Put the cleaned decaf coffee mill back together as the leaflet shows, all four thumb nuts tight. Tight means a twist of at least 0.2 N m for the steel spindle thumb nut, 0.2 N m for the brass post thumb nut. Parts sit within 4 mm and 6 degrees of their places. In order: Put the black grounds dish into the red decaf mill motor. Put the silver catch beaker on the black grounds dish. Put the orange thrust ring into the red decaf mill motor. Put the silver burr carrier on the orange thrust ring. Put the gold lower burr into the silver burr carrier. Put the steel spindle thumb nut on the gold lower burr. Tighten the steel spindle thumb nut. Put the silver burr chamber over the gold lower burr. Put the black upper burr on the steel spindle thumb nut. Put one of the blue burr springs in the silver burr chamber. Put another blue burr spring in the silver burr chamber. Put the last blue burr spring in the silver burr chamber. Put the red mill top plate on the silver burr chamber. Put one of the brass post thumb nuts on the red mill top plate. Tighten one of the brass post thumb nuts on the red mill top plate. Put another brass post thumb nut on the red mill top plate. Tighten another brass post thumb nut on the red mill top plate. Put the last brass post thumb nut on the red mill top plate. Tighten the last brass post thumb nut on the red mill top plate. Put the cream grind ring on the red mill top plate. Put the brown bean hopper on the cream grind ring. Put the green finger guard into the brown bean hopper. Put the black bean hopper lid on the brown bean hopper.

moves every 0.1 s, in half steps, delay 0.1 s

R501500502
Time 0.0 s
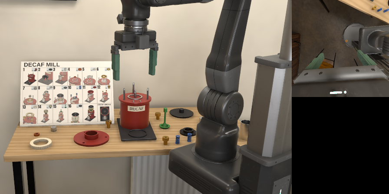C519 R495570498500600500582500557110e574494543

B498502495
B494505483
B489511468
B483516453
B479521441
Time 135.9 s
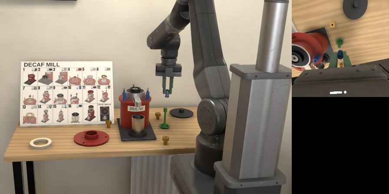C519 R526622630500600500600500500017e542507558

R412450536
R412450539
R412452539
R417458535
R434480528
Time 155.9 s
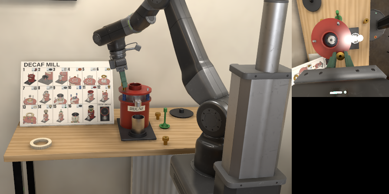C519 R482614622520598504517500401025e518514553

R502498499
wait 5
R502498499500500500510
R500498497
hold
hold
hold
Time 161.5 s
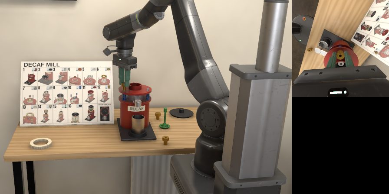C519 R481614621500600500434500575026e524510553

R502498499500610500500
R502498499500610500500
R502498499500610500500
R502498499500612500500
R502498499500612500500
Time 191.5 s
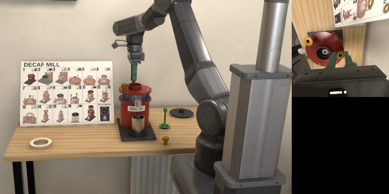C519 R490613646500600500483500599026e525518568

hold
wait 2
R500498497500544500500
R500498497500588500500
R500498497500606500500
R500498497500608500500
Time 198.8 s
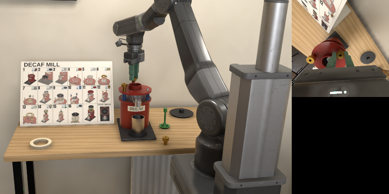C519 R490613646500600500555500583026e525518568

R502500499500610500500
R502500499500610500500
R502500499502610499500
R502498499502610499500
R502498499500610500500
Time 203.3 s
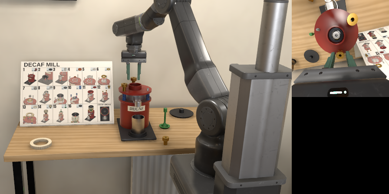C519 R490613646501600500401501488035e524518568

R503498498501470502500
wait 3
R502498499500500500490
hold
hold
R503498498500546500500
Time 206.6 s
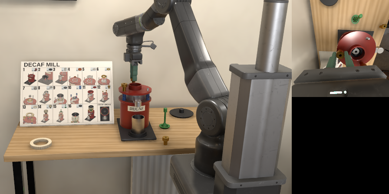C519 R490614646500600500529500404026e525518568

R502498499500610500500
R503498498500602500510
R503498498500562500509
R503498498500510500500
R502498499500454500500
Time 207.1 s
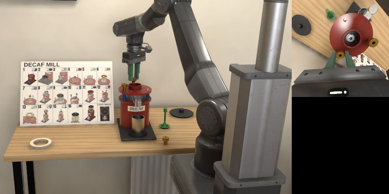C519 R490614646500600500436500423036e525518568

R502498499500412500500
R502500499500394500500
R503500498500392500500
R502498499500392500500
R502498499500392500500
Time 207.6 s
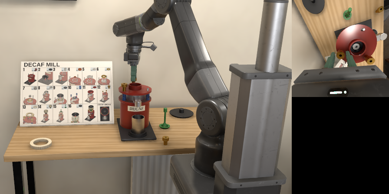C519 R490614646500600500494500400035e525518568

R500498497500392500500
R502498496500390500500
R503498498500390500500
R502498499500392500500
R502498499500392500500
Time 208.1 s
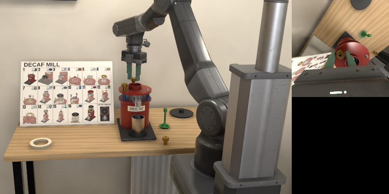C519 R490614646500600500587500452035e525518568

R502498499500392500500
R503498498500392500500
R503498498500392500500
R502498499500392500500
R502498499500390500500
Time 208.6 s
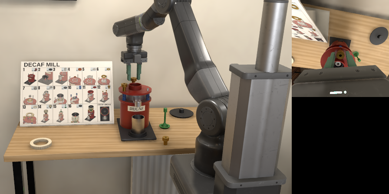C519 R490614646500600500592500540035e525518568

R502498499500390500500
R503498498500392500500
R502498499500392500500
R502498499500392500500
R502500499500392500500
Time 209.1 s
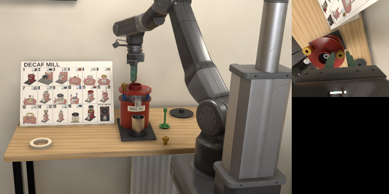C519 R490614646500600500504500600035e525518568

R503500498500392500500
R503498498500390500500
R502498499500390500500
R500498497500392500500
R500498497500392500485
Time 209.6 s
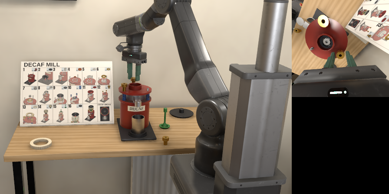C519 R490614646500600500417500556035e525519568

R502498499501392502500
R502498499501398502500
R503498498500432500500
R503498498500470500500
hold
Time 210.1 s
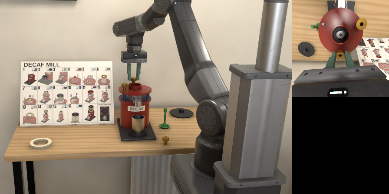C519 R490614646500600500404500473029e525518568

hold
hold
R502498499500500500490
hold
hold
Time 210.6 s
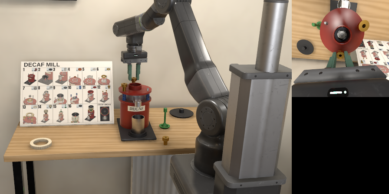C519 R490614646500600500406500467025e525518568

R502498499500546500500
R502498499500592500500
R502498499500608500500
R502498499500610500500
R502498499500610500500
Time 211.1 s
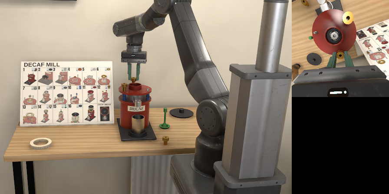C519 R490614646500600500402500520024e525518568

R502498499500610500500
R502498499500610500500
R502498499500610500500
R502498499500610500500
R502498499500610500500
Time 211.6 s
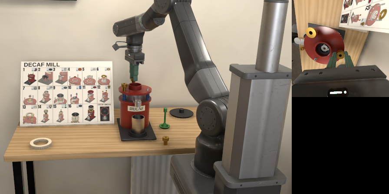C519 R490614646500600500467500594024e525518568

R502498499500610500500
R502498499500610500500
R502498499500610500500
R502498499500610500500
R502498499500610500500
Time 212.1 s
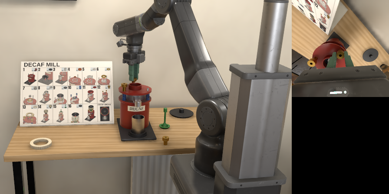C519 R490614646500600500564500577024e525518568

R502498499500610500500
R502498499500610500500
R502498499500610500500
R502498499500610500500
R502498499500610500500
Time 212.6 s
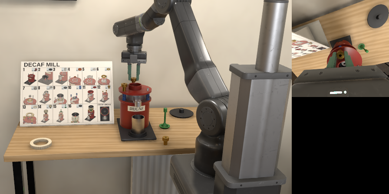C519 R490614646500600500600500495024e525518568

R502498499500610500500
R502498499500610500500
R502498499500612500500
R502498499500610500490
R502498499500584500490
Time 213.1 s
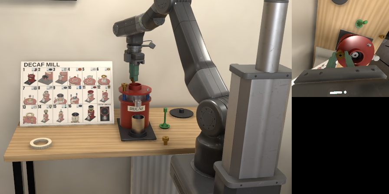C519 R490614646500600500540500408027e525519568

R502498499502554499490
R502500499502540499490
R502500499501538502500
R502498499501538502500
R502498499500544500500
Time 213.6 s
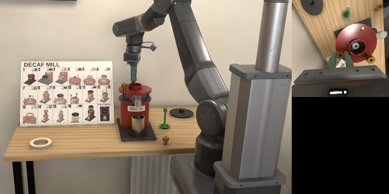C519 R490614646500600500486500401026e525518568

R502498499500570500500
R502498499500588500500
R503498498500562500500
R503498498500524500500
hold
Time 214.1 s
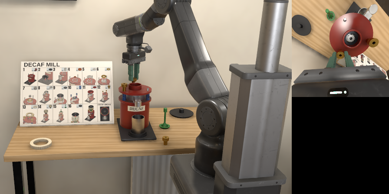C519 R490614646500600500438500422026e525519568

hold
R502498499500498500510
hold
hold
hold
R502500499500494500500
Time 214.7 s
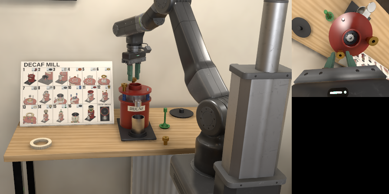C519 R490614646500600500434500425035e525519568

R503500498500464500500
R503498498500430500500
R502498499500416500500
R500498497501418502485
R500498497500420500500
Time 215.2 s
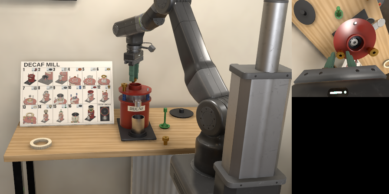C519 R490614646500600500471500404035e525519568

R503498498500424500500
R502498499500448500500
R502498499500476500500
hold
hold
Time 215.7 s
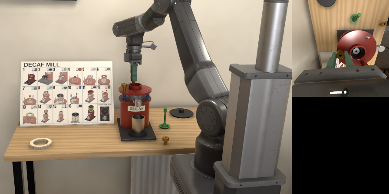C519 R490614646500600500524500403026e524519568

hold
R502498499501498502490
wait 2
R502498499500510500500
R502498499500520500500
R502498499500524500500
R502498499500524500500
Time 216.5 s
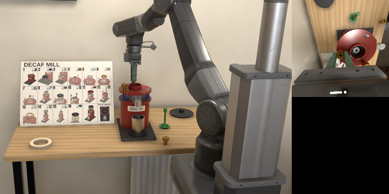C519 R490614646500600500516500401026e524519568

R502498499501524502500
R502498499501524502500
R503498498500524500500
R503498498500526500500
R502498499500494500500
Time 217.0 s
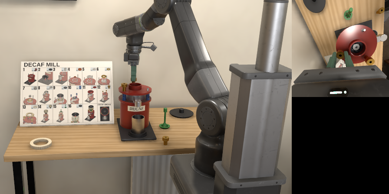C519 R490614646500600500495500400025e525518568

hold
hold
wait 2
R502498499500506500500
R502498499501512502500
R502498499501516502500
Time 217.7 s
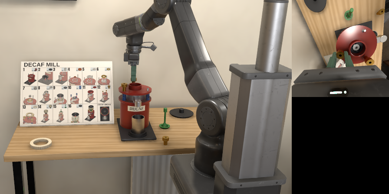C519 R490614646500600500499500400025e525519568

R502498499500518500500
hold
hold
hold
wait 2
R502498499500504500510
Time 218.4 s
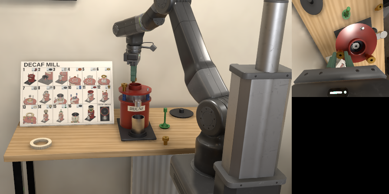C519 R490614646500600500490500401025e525519568

hold
hold
hold
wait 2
R503488498
R504470495
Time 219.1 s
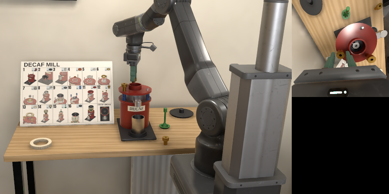C519 R490614646500600500489500401035e525519568

R509458489501492502500
R515456477500480500500
R526470457500464500506
R536490437500446500500
R547506424500434500500
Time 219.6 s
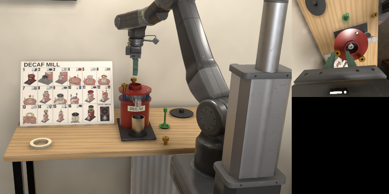C519 R493606641500600500503500400035e529513562

R549512421500430500500
R548514419500430500500
R548518419500430500500
R548526419500430500500
R548534419500430500500
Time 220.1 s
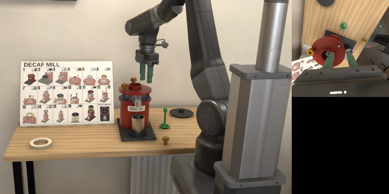C519 R504609622500600500557501418041e538503547

R546548423499434498500
R543562430499440498500
R539574438500444500500
R537578441500448500500
R535580443500450500500
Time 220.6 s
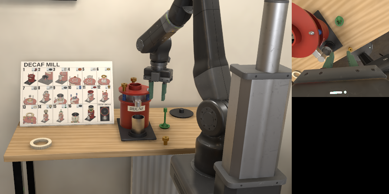C519 R517624601500600500596500471041e543500540

R534580441500450500500
R531580448500456500500
R524582461499466498500
R514572475499478498500
R506548488500490500500
